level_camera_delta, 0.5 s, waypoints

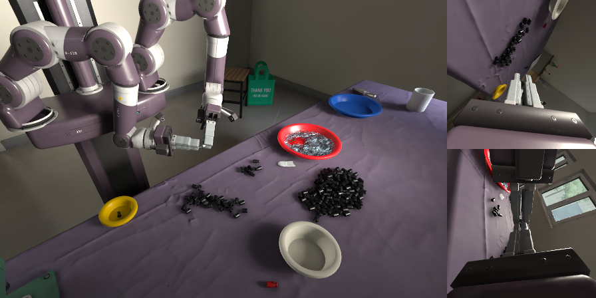R -97 433 593, 99 11 -8, 9 -97 -24, 3. L -58 434 601, -7 44 -90, 29 -85 -44, 11. Camera 1313, -1 61 80, 100 2 0

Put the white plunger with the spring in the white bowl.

R504500503501501499497 L500500500500500500490
